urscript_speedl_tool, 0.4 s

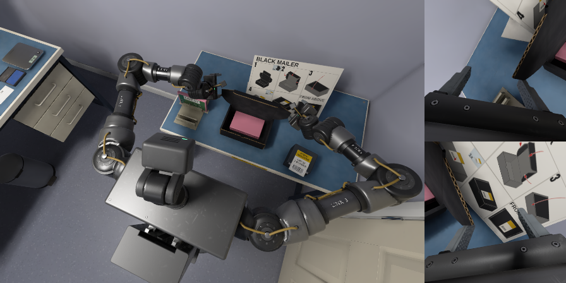R 390 848 472, 10 66 75, 54 -67 51, 84. L 18 848 620, 44 66 61, 5 66 -75, 90. Base. Camera 1023, -2 94 35, 100 2 0

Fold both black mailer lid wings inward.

speedl(in_tool([0.065, -0.078, -0.049, 0.01, 0.01, 0.00]), a=5) # right
rq_move(30) # right
speedl(in_tool([0.063, 0.080, -0.051, -0.02, 0.01, 0.00]), a=5) # left
rq_move(31) # left
set_base([0.000, 0.000, 0.000])
